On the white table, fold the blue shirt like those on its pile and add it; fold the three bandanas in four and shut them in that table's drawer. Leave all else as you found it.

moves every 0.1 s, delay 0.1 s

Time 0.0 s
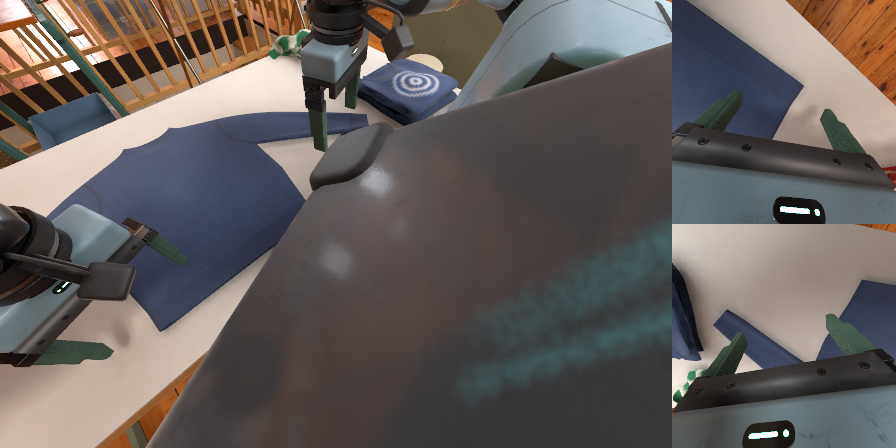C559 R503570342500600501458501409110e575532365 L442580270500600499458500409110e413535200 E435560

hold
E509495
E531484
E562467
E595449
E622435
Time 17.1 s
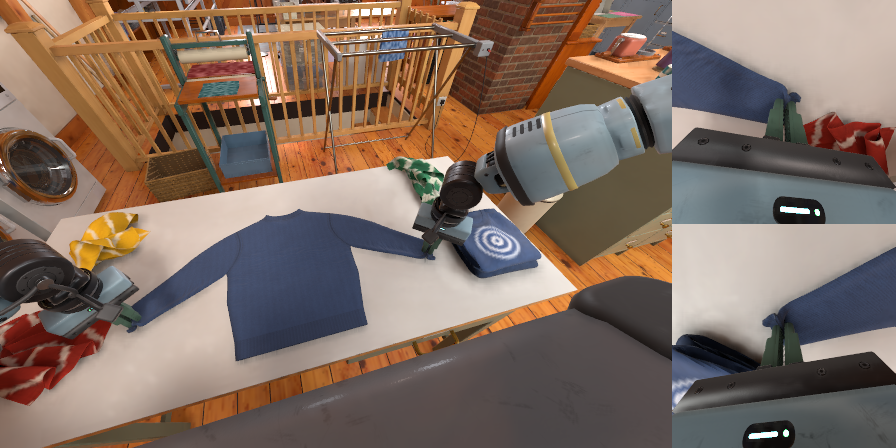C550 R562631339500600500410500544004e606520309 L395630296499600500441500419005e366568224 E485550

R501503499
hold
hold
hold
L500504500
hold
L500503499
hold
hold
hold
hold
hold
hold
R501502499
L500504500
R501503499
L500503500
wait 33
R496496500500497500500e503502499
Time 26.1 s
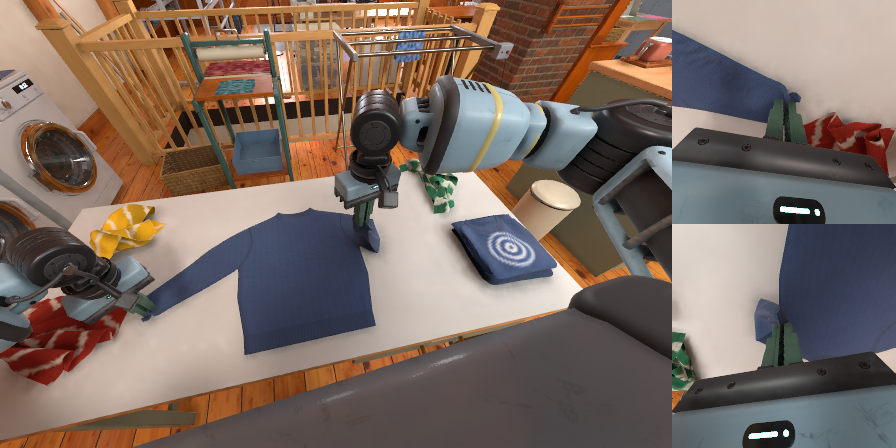C550 R518600338500600500411500454004e593544319 L400631302500600501437500423005e369571231 E485550

R517501499499504500500e517504494 L513503515499504500500 B500500520
R519501498499504500500e517502493 L514503515499505500500 B500500521
R519500498500504500500e518500492 L515503516500505500500 B500500522
R519500497500504500500e517500492 L516503516500504500500 B500500523
R520500497500504500500e518500491 L516503516500504500500 B500500523
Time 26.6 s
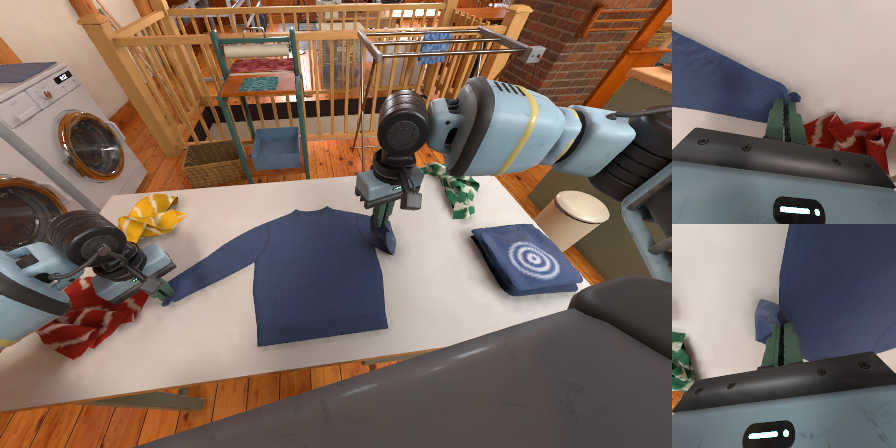C550 R529600336500600500407500462004e603545315 L409630311500600500430500429005e374574242 E485550

R520500497500505500500e519500490 L517503516500505500500 B500500523
R520500496500505500500e519500489 L517503515500505500500 B500500523
R520500496500504500500e517500489 L517503515500505500500 B500500524
R520500496500504500500e516500489 L517503515500505500500 B500500524
R519501495500504499500 L517503514500504500500 B500500523
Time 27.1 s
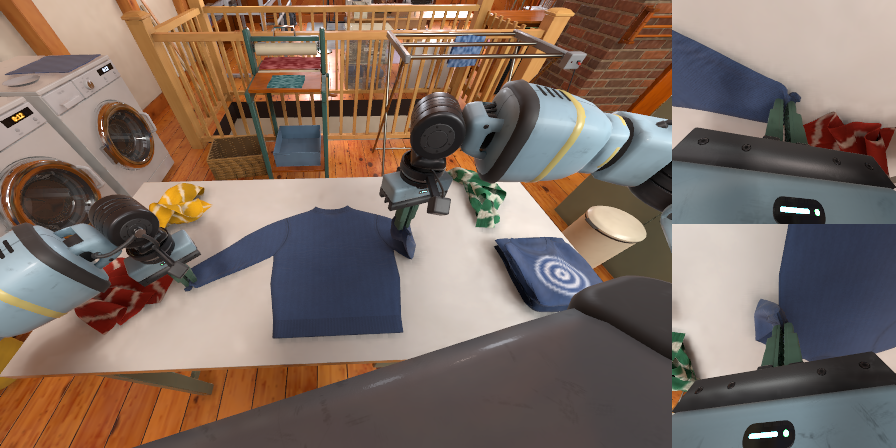C550 R540600334500600500404500471004e613545309 L418631320500600500424500435005e381576252 E485550

R519500495500504499500 L517503513500504500500 B500500522
R518500496500504500500 L516503512500505500500 B500500521
R516500495499504500500 L515503511500504501500 B500500520
R515500495499504500500 L515503510500504501500 B500500518
R514500495500503500500 L514503509500504500500 B500500517
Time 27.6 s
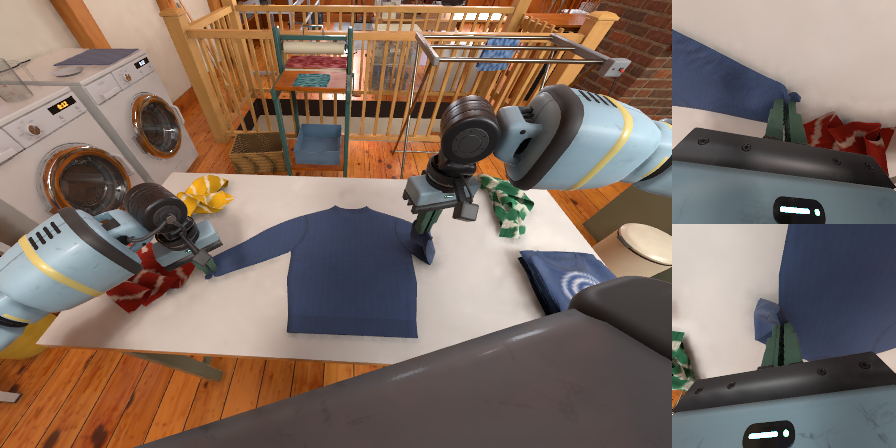C550 R550600331500600500402500478004e621544303 L428630326500600501419500441005e388577260 E485550

R513500496500503500500 L513503508499503500500 B500500516
R512500496500503500500 L511503508499502500500 B500500515
R510500497500502500500 L510503506500502500500 B500500512
R508500497500502500500 L508503505500502500500 B500500510
R506500497 L506503504500502500500 B500500508
